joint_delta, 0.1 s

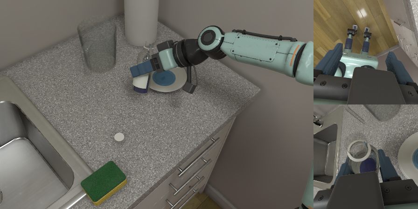R joints -43 -28 -87 91 11 31 -27, 257 -655 125, 77 -21 -61, -55 -71 -45, 51. L joints -59 22 -15 71 -14 96 43, 295 -41 236, 0 0 -100, 0 -100 0, 94. Torso joints 289. Camera 271 -59 701, -7 -63 -77, -100 4 6

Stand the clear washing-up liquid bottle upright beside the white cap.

R509521536537459441439495
